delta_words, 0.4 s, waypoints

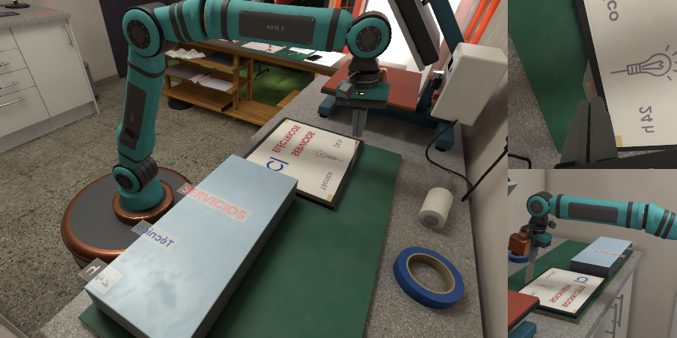R 284 347 603, 16 98 -9, -86 18 48, 0. Camera 474, 3 63 78, 100 -5 0

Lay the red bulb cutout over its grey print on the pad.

R left 52 down 28 away 29 tipaway 0 open 1
